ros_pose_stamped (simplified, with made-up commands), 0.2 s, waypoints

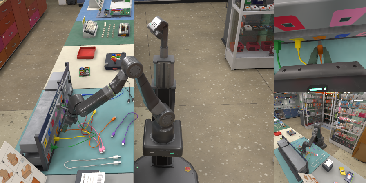R 237 -593 64, 4 -48 -87, -100 -8 0, 15. Base. Camera 1596 -13 1228, -83 -8 -54, -8 100 -3
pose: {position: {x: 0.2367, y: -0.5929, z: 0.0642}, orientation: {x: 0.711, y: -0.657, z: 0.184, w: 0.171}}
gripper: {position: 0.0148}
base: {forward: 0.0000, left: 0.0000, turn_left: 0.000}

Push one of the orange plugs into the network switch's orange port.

pose: {position: {x: 0.2369, y: -0.5945, z: 0.0602}, orientation: {x: 0.712, y: -0.656, z: 0.185, w: 0.171}}
gripper: {position: 0.0000}
